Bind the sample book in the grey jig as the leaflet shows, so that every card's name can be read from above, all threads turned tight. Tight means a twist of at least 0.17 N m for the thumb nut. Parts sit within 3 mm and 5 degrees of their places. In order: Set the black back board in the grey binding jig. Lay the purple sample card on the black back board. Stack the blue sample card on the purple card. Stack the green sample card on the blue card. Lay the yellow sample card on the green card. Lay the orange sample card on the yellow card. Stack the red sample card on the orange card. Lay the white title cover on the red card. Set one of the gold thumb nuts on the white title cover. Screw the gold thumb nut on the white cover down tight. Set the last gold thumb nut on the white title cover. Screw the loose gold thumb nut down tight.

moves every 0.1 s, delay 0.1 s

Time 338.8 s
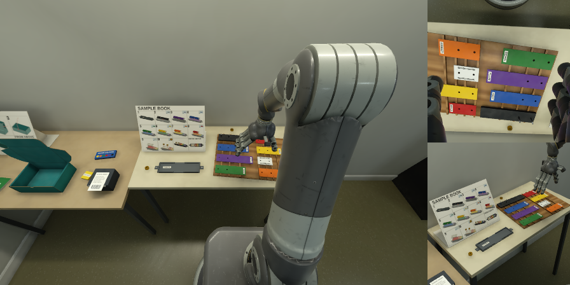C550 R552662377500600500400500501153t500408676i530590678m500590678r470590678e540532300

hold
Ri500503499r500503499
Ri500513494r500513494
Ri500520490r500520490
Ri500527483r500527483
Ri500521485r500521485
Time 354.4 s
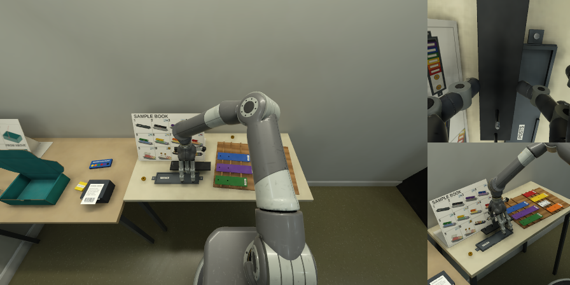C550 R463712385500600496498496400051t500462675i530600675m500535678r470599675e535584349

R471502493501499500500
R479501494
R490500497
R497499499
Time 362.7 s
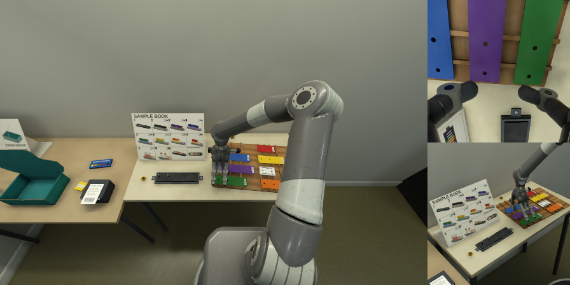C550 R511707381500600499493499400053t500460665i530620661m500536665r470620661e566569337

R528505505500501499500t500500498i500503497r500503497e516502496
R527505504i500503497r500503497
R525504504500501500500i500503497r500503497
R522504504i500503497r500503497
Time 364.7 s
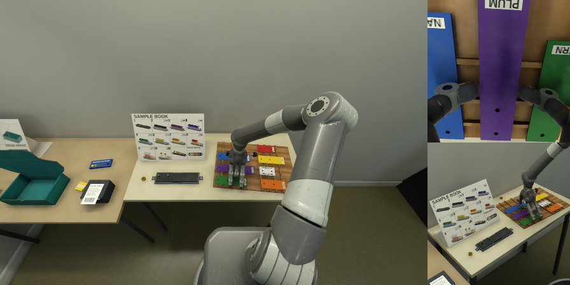C550 R534720385500600499490499400054t500460662i530624657m500537665r470619662e579577337

R500502500
hold
hold
Rt500505495m500496495
hold
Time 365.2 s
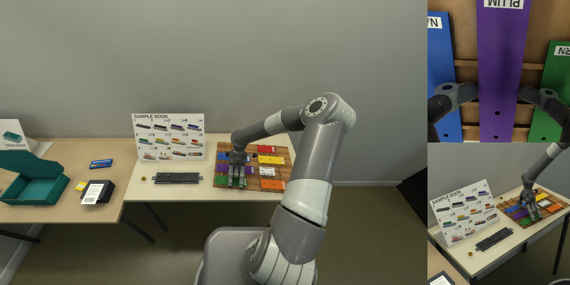C550 R534721385500600500490500401053t500461662i530624657m500537665r470619662e578577337

Rt500504497m500496497
Rm500497499
Rt500498503m500499500
Rt500499503i500498502m500495498r500505496
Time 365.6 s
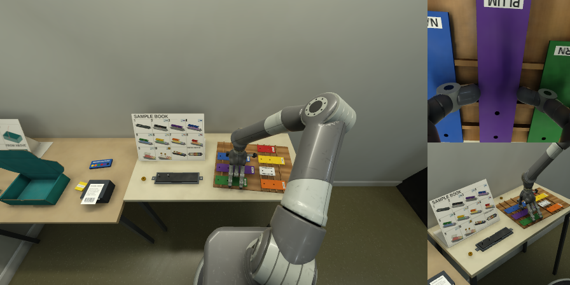C550 R534721385500600500490500401046t500464658i530624657m500533661r470619662e578577337

Rt500502502i500493506m500493497r500501499
Rt500505499i500493506m500491497r500496503
R500500500499500500500t500506498i500492506r500492506
R501500500497500500500t500506497i500492506r500493505
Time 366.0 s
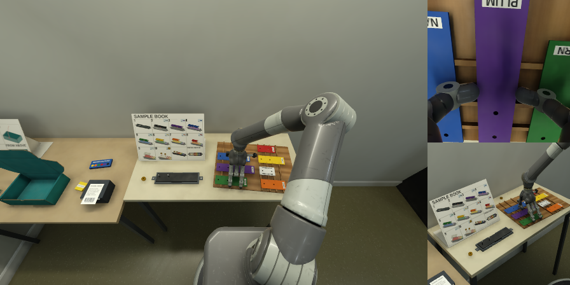C550 R534721385500600500490500400046t500462661i530618662m500532660r470616665e578577337

R501498501496500500500i500492506r500495504
R501496501495500500500i500492505r500497502
R500490501i500492505
R499484500499500500500i500492505e504494494
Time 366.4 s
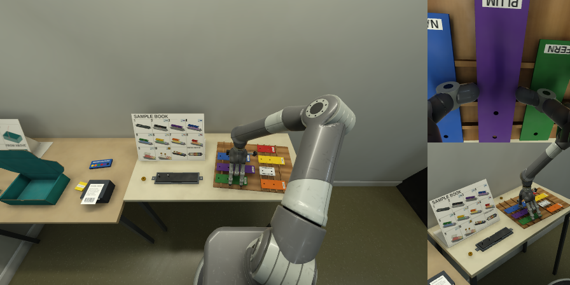C550 R534719385500600493490493401046t500463660i530608669m500532660r470608670e580579338

R494477499i500492505r500498501
R486473497i500493504r500497502
R472477495500499500500i500496502r500496502
R457489493
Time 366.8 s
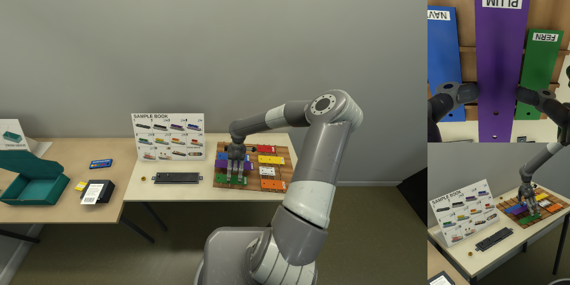C550 R530709384499600493490493401046t500463660i530599675m500532660r470606671e579574335

R450498492500498500500i500498500r500498501
R448501492i500498501r500496502
R448500491501498500500i500497501e468502512
R448500491502498500500e467502510
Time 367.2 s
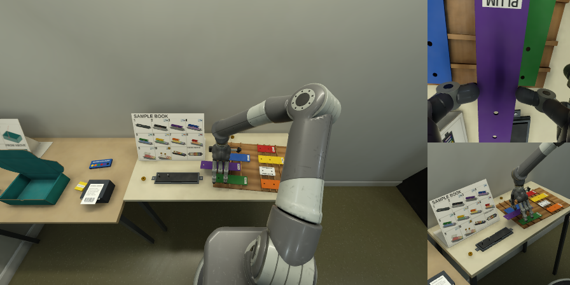C550 R508708381500600493492493401046t500463660i530597676m500532660r470602673e566571339

R448500491502498500500r500497501e465502509
R448499491502498500500e464502508
R448499491502498500500m500492498r500497501e464503507
R448501491502498501500r500496501
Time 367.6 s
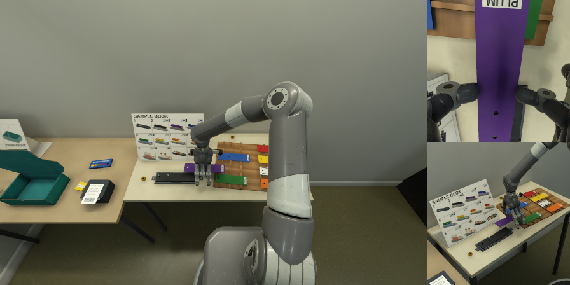C550 R485708377500600496496496400046t500463660i530594676m500532660r470598675e551573343

R448502491502498501500
R448504491501498500500
R450504491501498500500
R455504492
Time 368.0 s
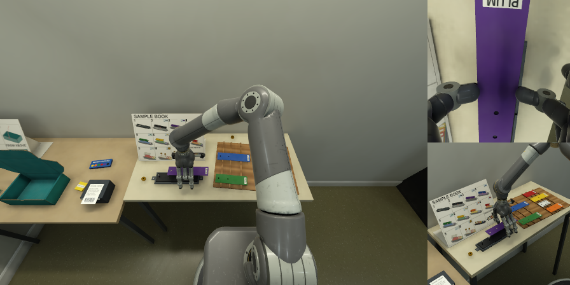C550 R462709373501600498498498400046t500463660i530594676m500532661r470594676e534576346

R464503494501499501500
R473502496
R483501497
hold
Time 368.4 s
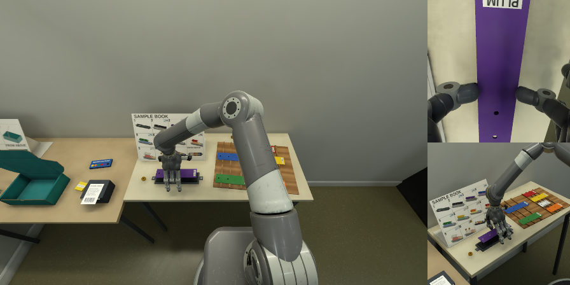C550 R447710371500600499500499400046t500463660i530594676m500532661r470594676e521580346

hold
hold
hold
R500503500
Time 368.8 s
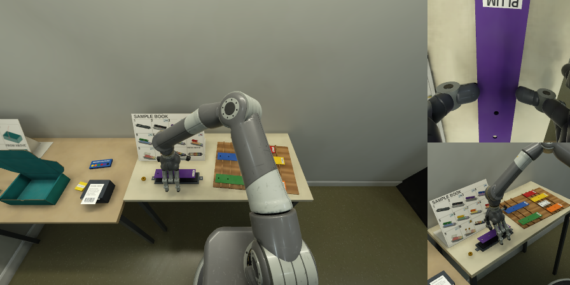C550 R446710371500600499500499400046t500463660i530594676m500532661r470594676e520581346

R500505500
R500506500
R500507499e501507503
R500509499
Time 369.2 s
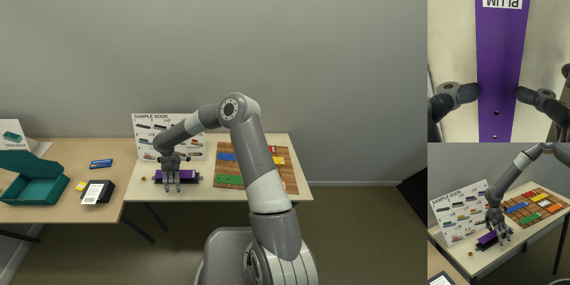C550 R446713371500600499500499400046t500463660i530594676m500532661r470594676e520582346

R500510500
R500510500
R500511500
R500511500
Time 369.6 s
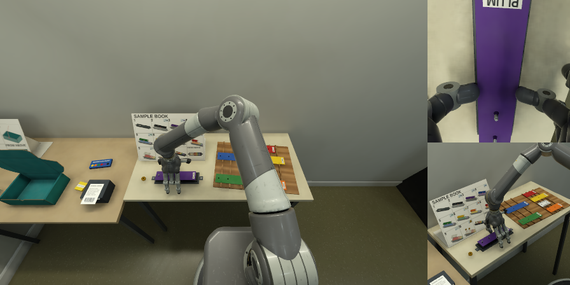C550 R446717371500600499500499400046t500463660i530594676m500532661r470594676e519585347

R501510500
hold
R500501500
hold
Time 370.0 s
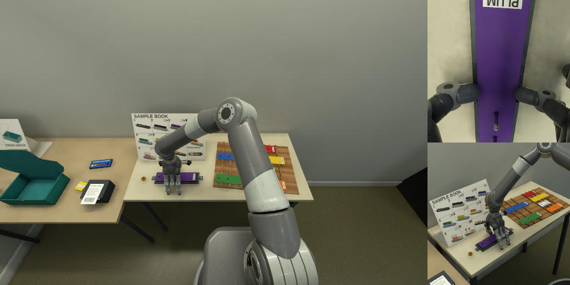C550 R446720371500600499500499400046t500463660i530594676m500532661r470594676e518587348

hold
Rt500504498m500494498
Rt500501499m500498499
Rt500499501m500501500
Rt500498503m500502500
Rt500496506m500504501
Rt500498503i500506497m500505504r500506498
Rm500504504
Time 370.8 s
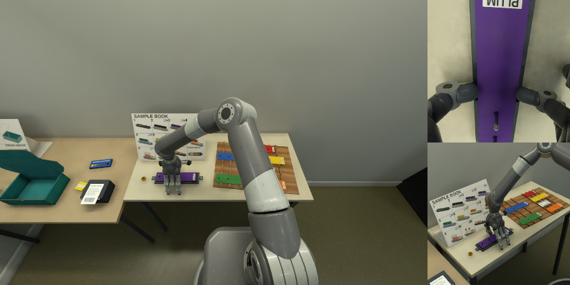C550 R446720371500600499500499400050t500461663i530594676m500534661r470594676e518587348

Rr500504498
R500499500t500499500
R500492500t500500499
R501483500t500500499
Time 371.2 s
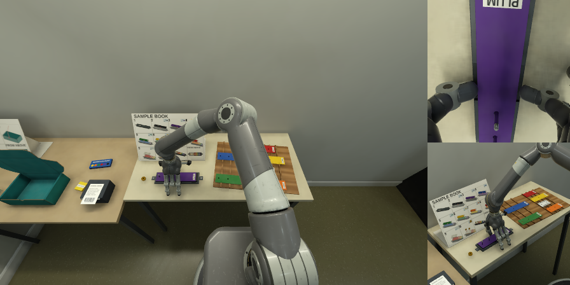C550 R446720371500600499500499400055t500460665i530600674m500538665r470599674e518587348

R507473503t500501498i500511494r500512494
R516470506i500515491r500518489
R530480511499501500500i500516489r500518488
R542493517i500514490r500513490
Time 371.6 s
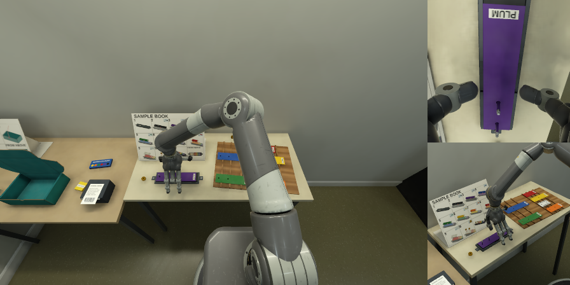C550 R449710372500600499500499400055t500460663i530609669m500538665r470610668e523580346

R548499520499501500500i500510492r500508493
R548500520500501500500m500499500r500505496e537497501
R548500519500502500500i500501499e536498500
R548500518i500505496r500501499e534498498
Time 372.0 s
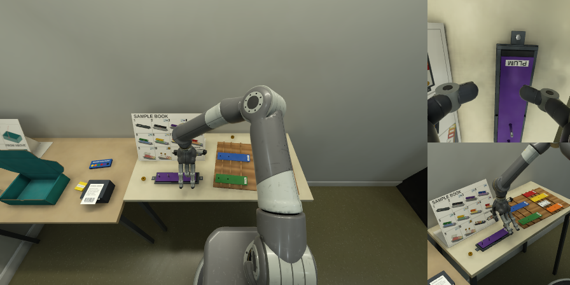C550 R469708380499600499498499400054t500460662i530621660m500538665r470623658e538577346

R548500519500502499500i500505496e532498497
R548500519
R548500519500502500500
R548500519500502500500
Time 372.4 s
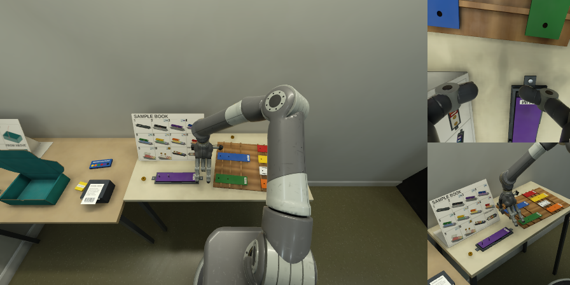C550 R490708388500600499495499400054t500460663i530624657m500537665r470624657e553576345

R548501520500502499500
R548501520
R547503519501502500500e529507494
R547504518
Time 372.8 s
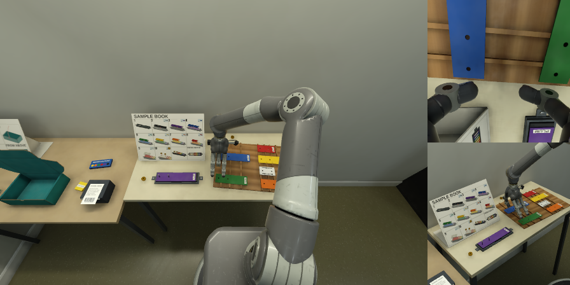C550 R512708397500600499493499400054t500460663i530623658m500537665r470624657e565577342

R543504517500501500500
R537503515500501499500
R529502512
R521501509
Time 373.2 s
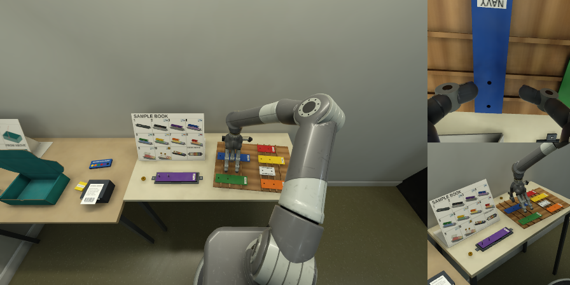C550 R530710404500600499491499400054t500460663i530623658m500537665r470624657e576581340

R511501504500501500500
hold
hold
hold
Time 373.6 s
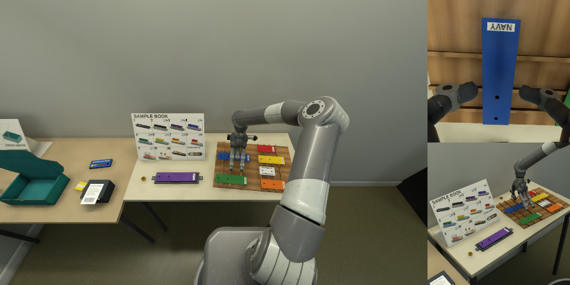C550 R536710406500600499490499401054t500460663i530623658m500537665r470624657e578582340

R500509500
R500518500
R499520500
R500517500
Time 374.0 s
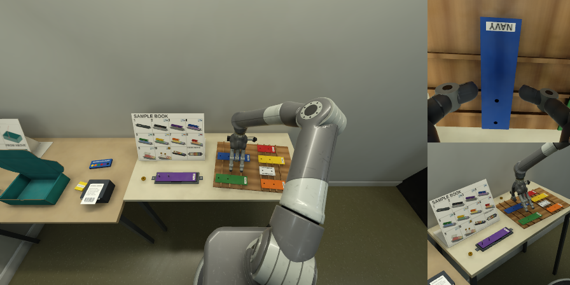C550 R536714406500600499490499401054t500460663i530623658m500537665r470624657e578584341

R500513499
R500509500
R500505500
R500502500
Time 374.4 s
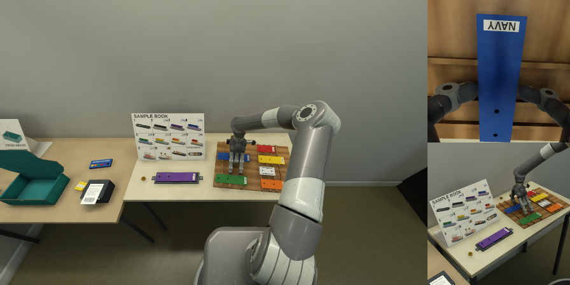C550 R536720406500600499490499401054t500460663i530623658m500537665r470624657e577588343

hold
hold
Rt500505495m500495495
hold
hold
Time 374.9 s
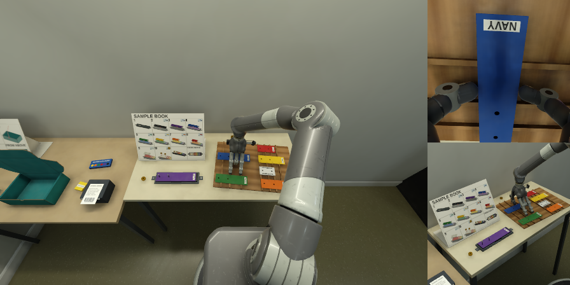C550 R536721406500600499490499401051t500461662i530623658m500536664r470624657e577588343

Rm500496499
Rt500498503m500498499
Rt500499504i500499500m500495498r500498502
Rt500503502i500496503m500492497r500493506
